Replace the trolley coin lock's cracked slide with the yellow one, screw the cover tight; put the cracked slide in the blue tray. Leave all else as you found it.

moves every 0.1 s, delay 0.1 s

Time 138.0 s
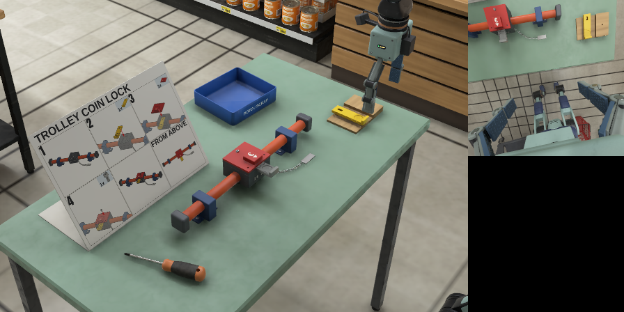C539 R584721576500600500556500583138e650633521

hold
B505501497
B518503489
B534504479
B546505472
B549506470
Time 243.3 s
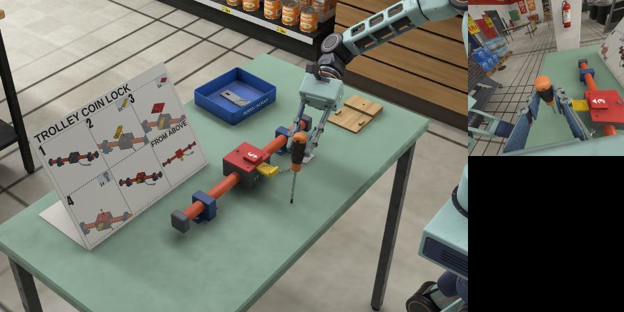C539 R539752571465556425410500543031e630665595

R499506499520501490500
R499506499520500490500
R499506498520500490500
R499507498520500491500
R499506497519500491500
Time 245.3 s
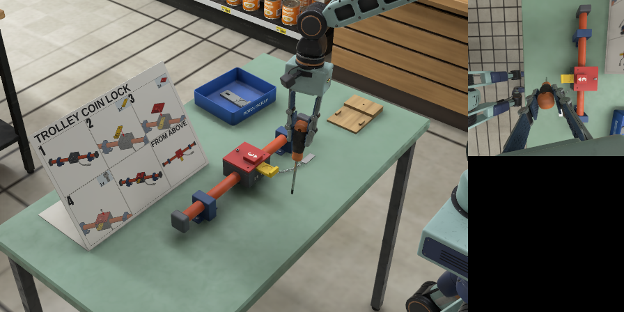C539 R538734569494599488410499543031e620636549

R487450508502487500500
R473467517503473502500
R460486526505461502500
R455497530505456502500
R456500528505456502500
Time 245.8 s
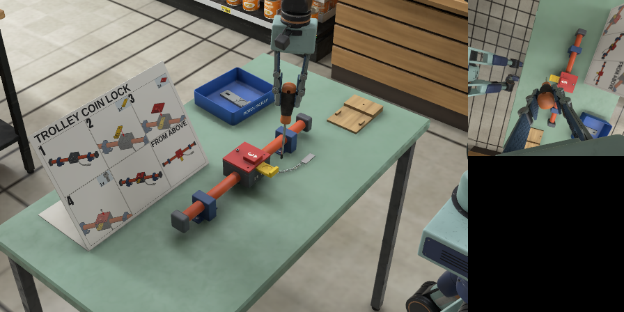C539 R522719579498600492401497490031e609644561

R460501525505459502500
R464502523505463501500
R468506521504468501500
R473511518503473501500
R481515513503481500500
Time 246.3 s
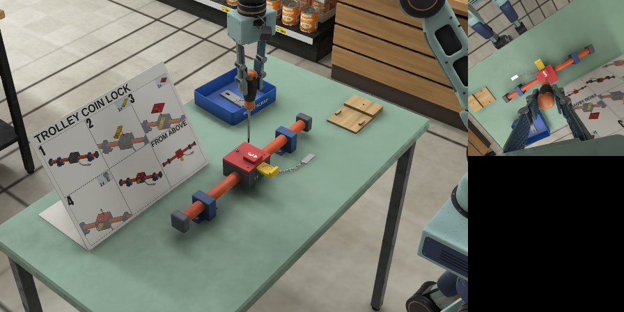C539 R506720591500600498424498435031e589660571

R489517507502489500500
R495515502501495501500
R499512501
hold
R500501500
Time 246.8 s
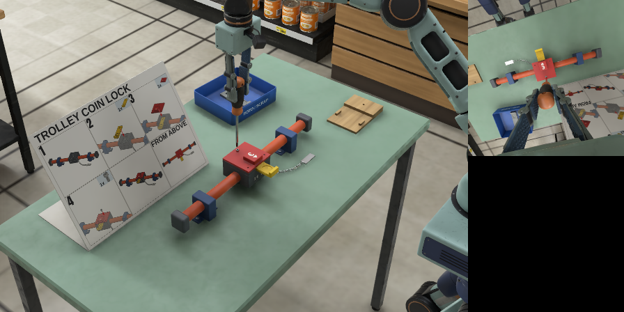C539 R501728593500600500434500425031e587663572

hold
hold
R501503500
R501505500
R501506500
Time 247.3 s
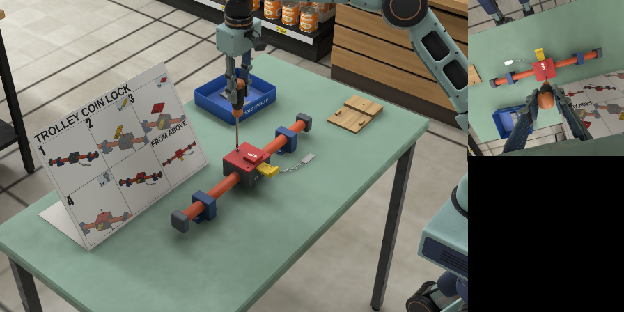C539 R502729593500600500434500425031e587663572

R500507500
R500505500500504500500
R499505500500512499500
R499505499500530499500
R499505499500548499500
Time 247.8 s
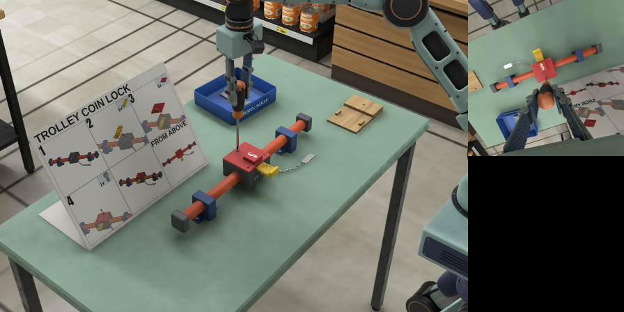C539 R502730593500600500419500441031e587663571

R499505499500556500500
R499504499500558500500
R499504500500558500500e498497494
R498504500499558499500
R498504500499558500500
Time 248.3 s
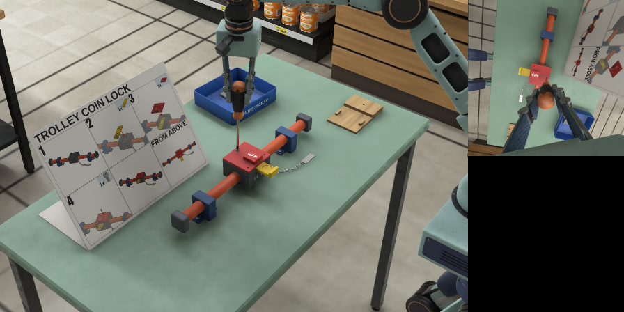C539 R501730593500600499414500551031e585661567

R498504500500558500500
R498504500500558500500
R497504501500558499500
R498504501500558500500
R498505501500559500500
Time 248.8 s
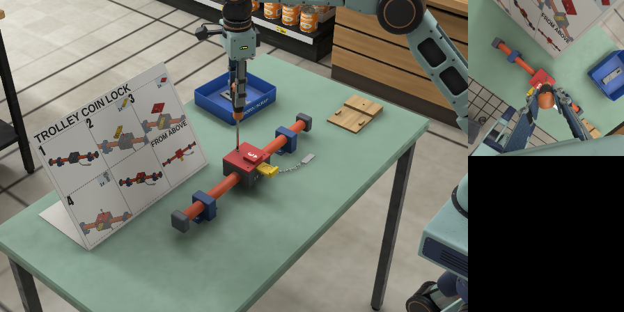C539 R501730593500600499504501600031e583660562

R499505501500558500500
R498505502500558499500
R499505502501557499500
R499505501501558500500
R500505502501559500500
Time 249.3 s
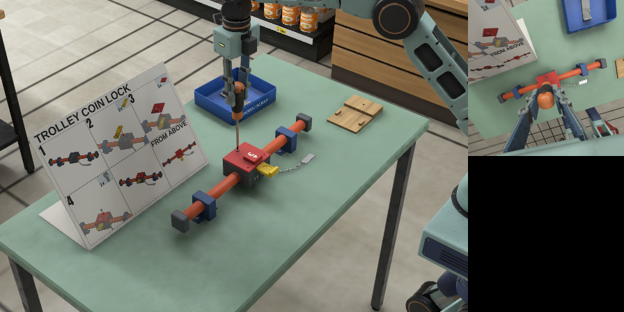C539 R501730593500600500590501543031e581659558

R500505502500558499500
R500505502500558499500
R501505501501559499500
R501505500501559499500
R501505501500558499500e498499494
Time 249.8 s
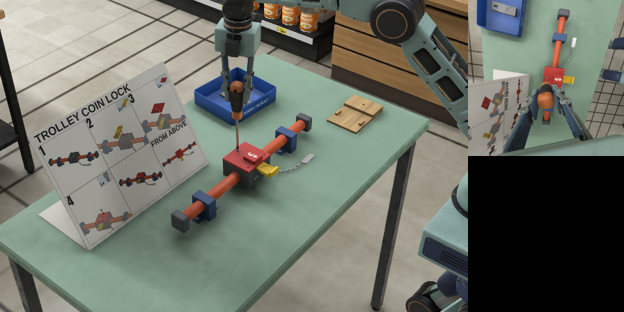C539 R501730594499600500581500441031e579658553

R501505501500557499500
R500505500500554499500
R500505500501534499500
R500505500501512499500
hold
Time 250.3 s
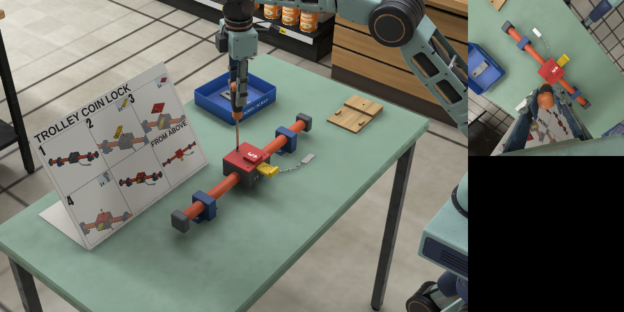C539 R501730594500600500532500405031e578658551

hold
R500499501
R499494500500496499500
R499493500500476500500
R499495499500455500500
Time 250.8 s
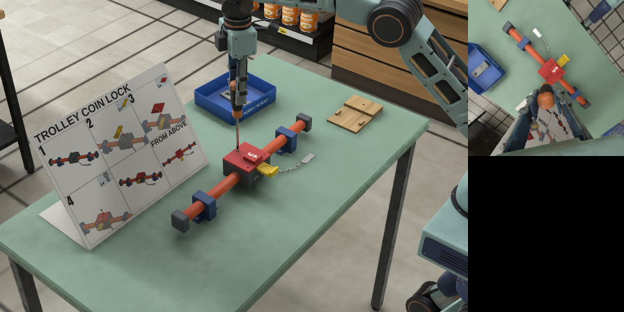C539 R501728594500600500553500415031e578658551

R499499499501446500500
R498500499500444500500
R499500499500443501500
R500500500500443501500
R500500499500443500500
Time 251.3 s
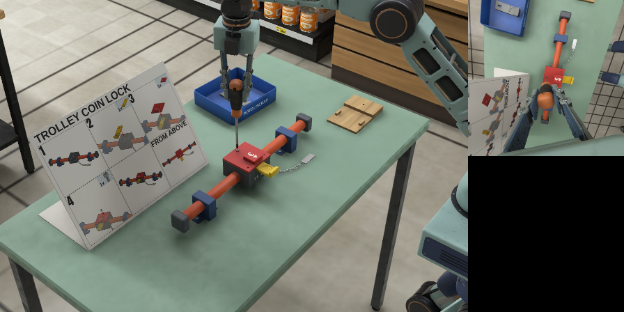C539 R501728593500600500600500505031e580658555

R500499499500443500500
R500500499500443500500
R501500499500442500500
R501500499500443500500
R501500499500444500500
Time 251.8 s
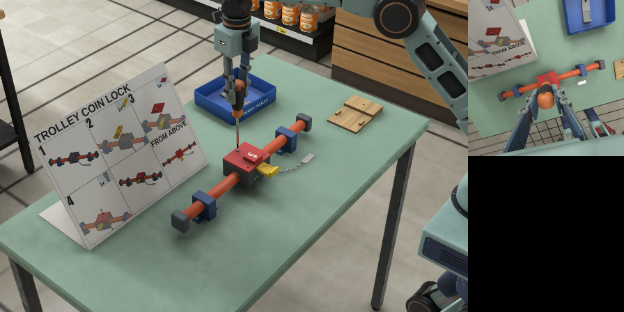C539 R501728593500600500543500590031e582659559

R501500499500443500500
R501500500500444500500
R501500500500442501500e506502512
R501499500500442501500
R501499501500443501500
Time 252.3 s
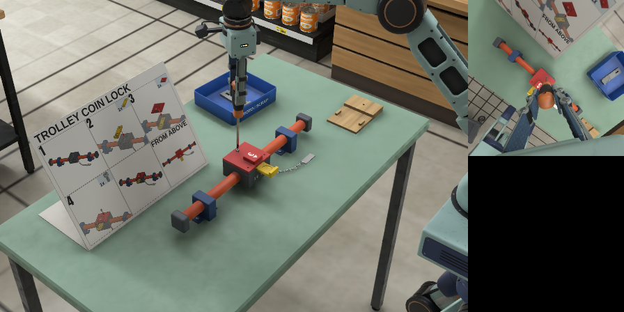C539 R501728593500600500450500587031e584659564

R501500500500444500500
R501501501501443500500
R501501501501442500500
R501501501500444500500
R500501500500447500500
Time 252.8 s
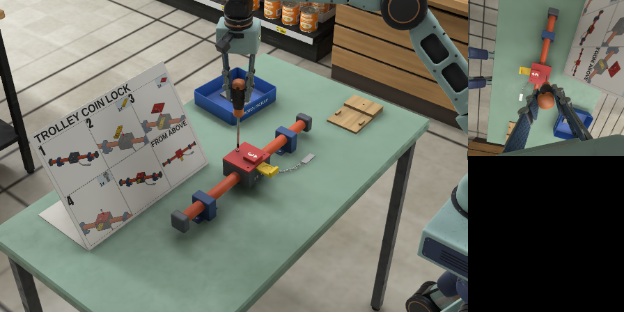C539 R502728593500600500400500499031e586661568

R500500501500466501500
R500500500500488501500
R500500500500498500500
R500500500
hold
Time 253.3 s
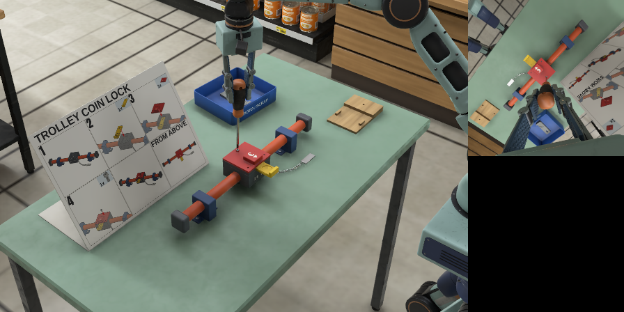C539 R502729593500600500405500469031e586662570

R500500500
R500504500
R499507500
R499505500500504500500
R500503500500512500500
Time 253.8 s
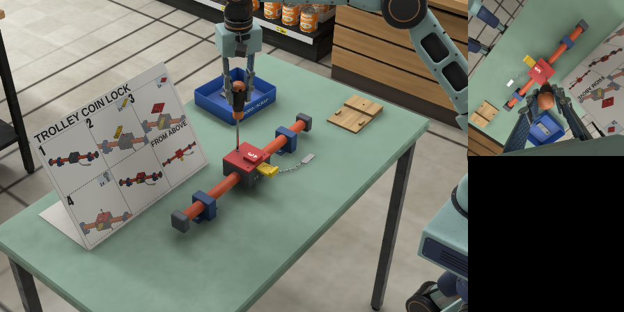C539 R502730593500600500404500473031e586662570

R500503500500530500500
R499503500500547500500
R499503499500555499500
R499503499500556499500
R499503500500557499500
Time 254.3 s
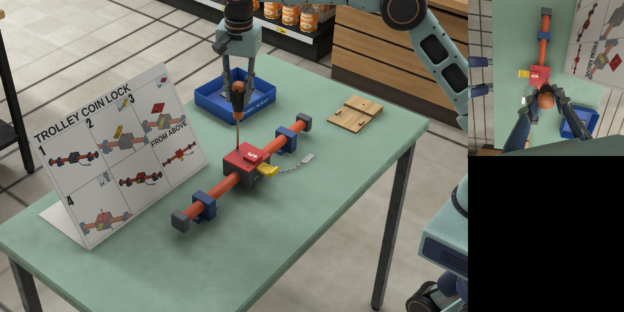C539 R501730593500600500419500558031e585660566

R498503500500557500500
R498503500500557499500e497498494
R498503500501557499500
R499503501500556500500
R499503501500557500500
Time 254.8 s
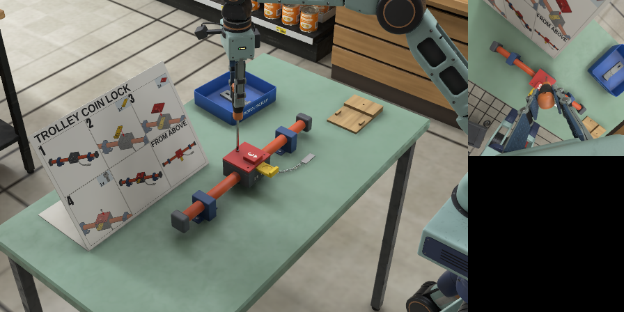C539 R501730593500600499500501600031e583659562

R499503501500557500500
R499503501501557499500
R499503501501557499500
R500503502500557499500
R500503502500557500500
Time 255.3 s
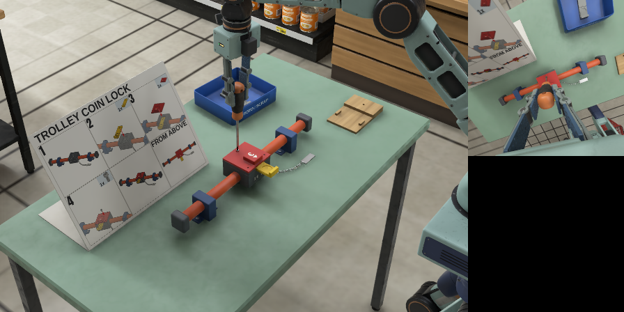C539 R501730593500600499591501541031e581659558

R501503502501557499500
R500503501501558499500
R501503501501557499500
R501503501501557499500
R501503501500556499500
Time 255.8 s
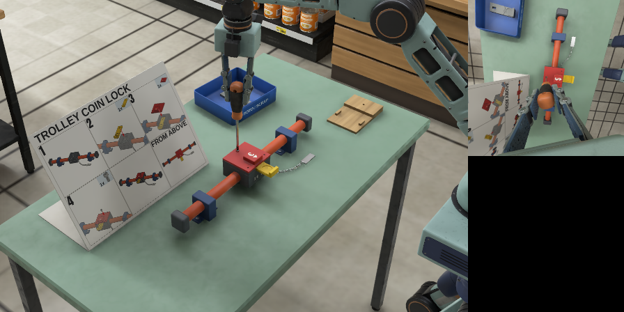C539 R501730594499600499580500441031e579658553

R501503501500557499500
R501503500501554499500
R501503499501534499500
hold
hold
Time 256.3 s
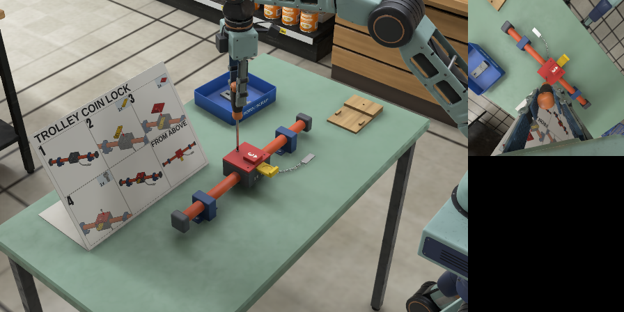C539 R501730594499600500532500405031e578658550

hold
R500498501
R500493501500497499500
R499492500500477500500
R498496498501455500500
R498500498501445500500
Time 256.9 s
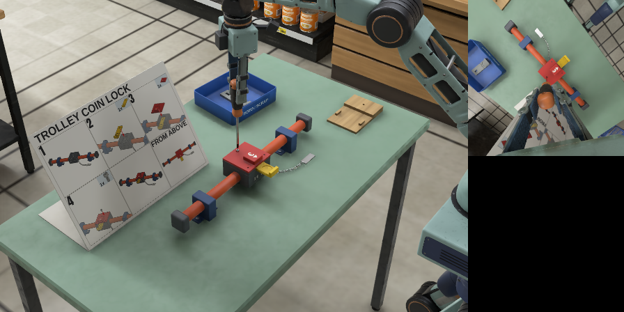C539 R501728594500600500553500415031e578658551

R499500499500443500500e505501511
R500499500499442500500
R500499500500444501500
R500500499500443501500
R500500499500443500500
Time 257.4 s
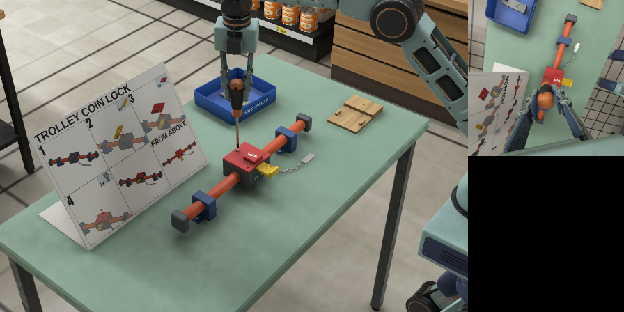C539 R501728593500600500599500516031e581658556

R500500499500443500500
R500500499500443500500
R501499499500443500500
R501500500500442500500
R501500500500443500500
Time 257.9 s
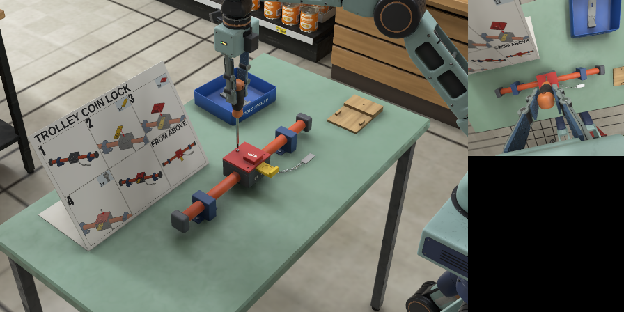C539 R501728593500600500543500590031e582659560

R501500499500443501500
R501499500500443501500
R501499500501443500500
R501500500501443500500
R501500500500444500500
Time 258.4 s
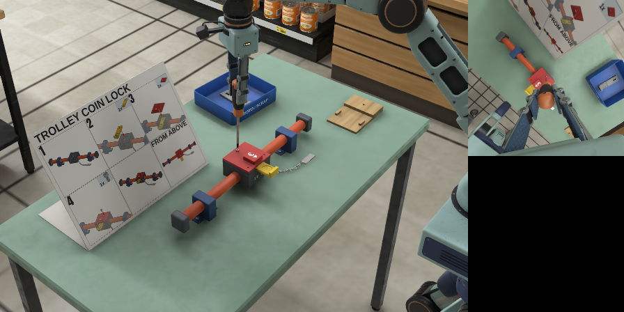C539 R501728593500600500442500581031e584659564

R501500501500443500500
R501501501500442500500
R501502501500443500500e504505513
R500501501500447501500
R500500501500467501500
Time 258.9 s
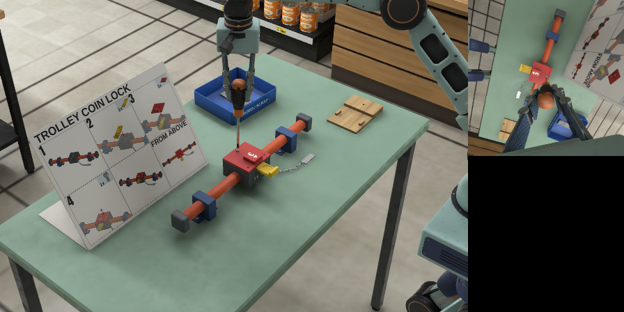C539 R502728593500600500402500479031e586661569

R500500500500488500500
hold
R500500500
hold
R500500499
R499502499
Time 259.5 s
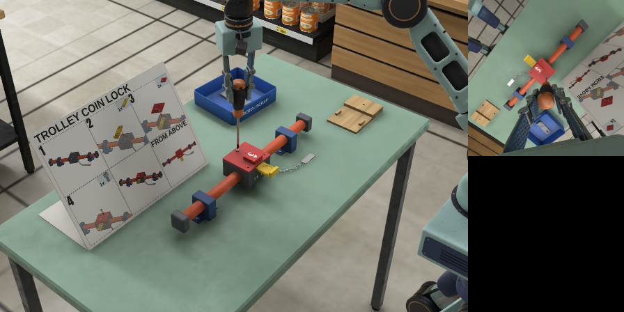C539 R502729593500600500405500469031e586661570

R499505500
R500507500
R500505500500504500500
R500503500500512500500
R499503500500529500500
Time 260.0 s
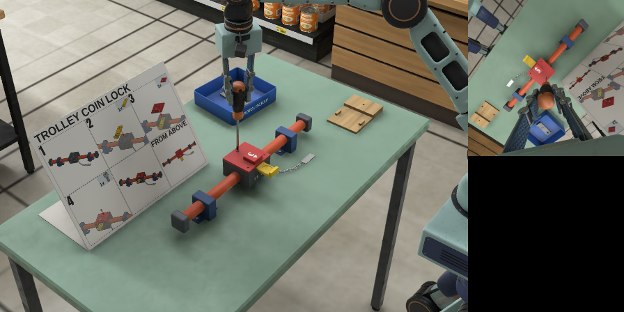C539 R502730593500600500404500473031e586662570

R499503500500547500500
R499503499500555500500
R499503500500557500500
R499503500500557500500
R498503500500557499500
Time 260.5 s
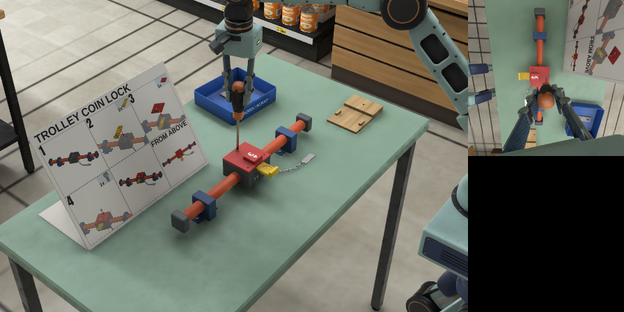C539 R502730593500600499425500566031e585660565

R498503500500557499500
R498503500500557500500
R499503501501558500500
R498503501500557500500
R499503502500557499500
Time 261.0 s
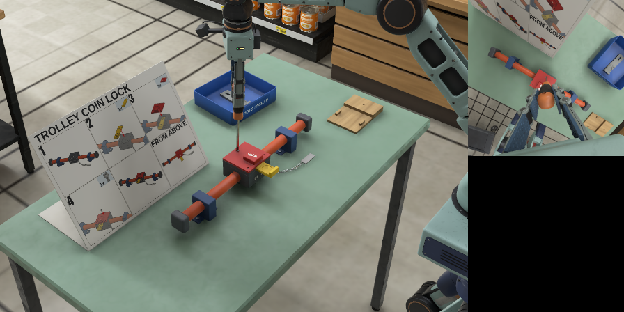C539 R501730593500600500510500599031e582659560

R499504502500557499500
R499504501501557499500
R500504501501557499500
R500504501501557499500
R500504502501558500500
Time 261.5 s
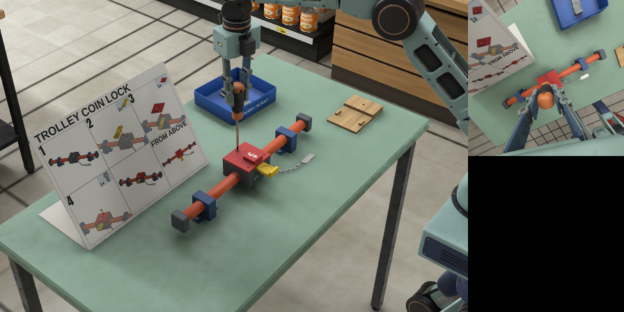C539 R501730593500600499591500541031e580659556

R501504502501557499500
R501504501500557499500e498500494
R501504501500557499500e498500494
R501504501501557499500e497499492
R501504500501556499500
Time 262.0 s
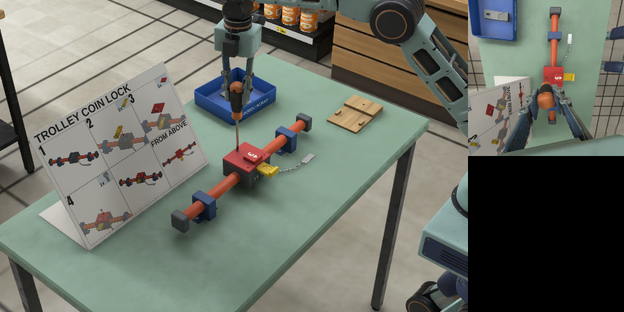C539 R501730594499600499580500440031e579658553

R501504500500553499500
R501504500500534499500
R500504500500513499500
R500504500501503499500
hold
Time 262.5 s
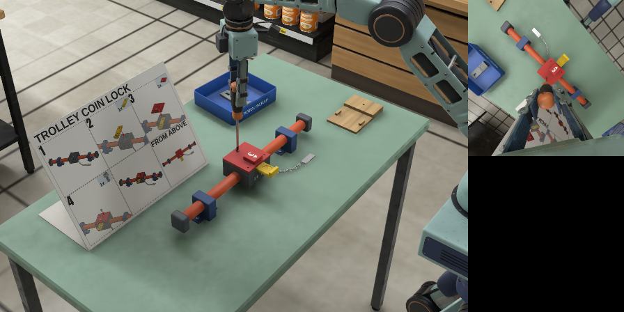C539 R501730594499600500531500405031e578658550

hold
R500498501
R500493501500496499500
R500492500500476500500
R499496498500455500500
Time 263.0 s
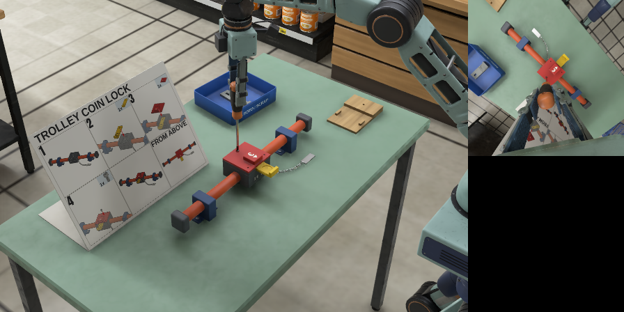C539 R501728594500600500538500407031e578658551

R498500498501446500500
R498501499500443500500
R499499499500443501500
R500499500500443501500
R501500499500444500500
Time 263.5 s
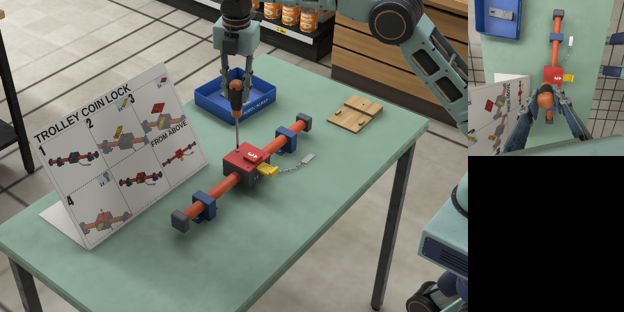C539 R501728593500600500600500494031e580658554

R500500499500443500500
R500500500500444500500
R501500499500442500500
R501500499500442500500
R501499499500444500500
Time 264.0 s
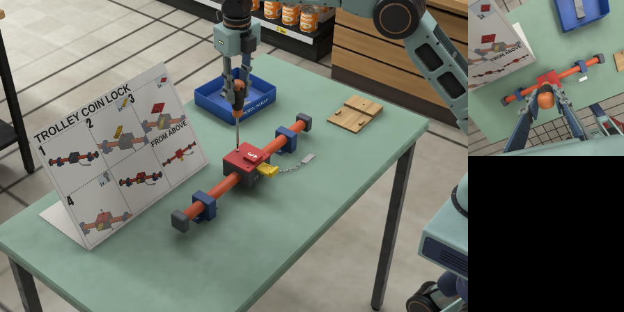C539 R501728593500600500561500579031e582658558

R501500500500444500500
R501500500500443500500
R501500499500442500500
R501500500500443501500
R501500500500443501500
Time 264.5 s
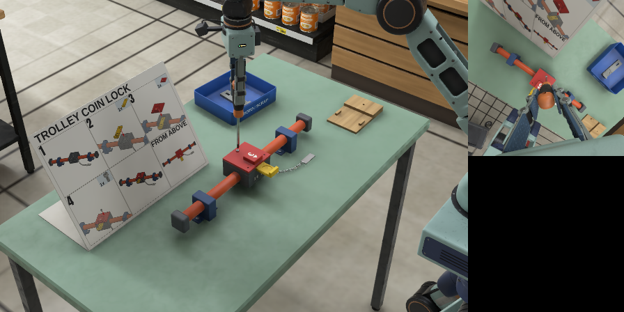C539 R501728593500600500450500587031e584659563

R501499501500443500500
R500500501501443500500e504505512
R500501501500443501500
R501501501500443500500
R500501500500447500500
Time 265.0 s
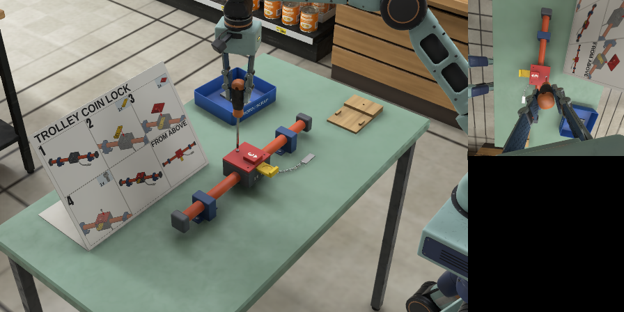C539 R502729593500600500400500498031e586661568

R500501500500467500500
hold
hold
R500499500500500501500
hold
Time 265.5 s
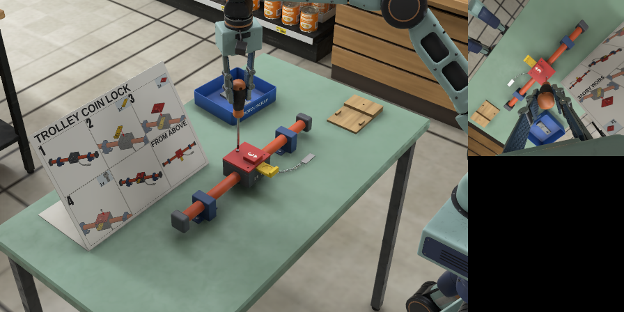C539 R502729593500600500405500469031e586661570

R500500500500500500500
hold
R500501500
R500504500
R500508500
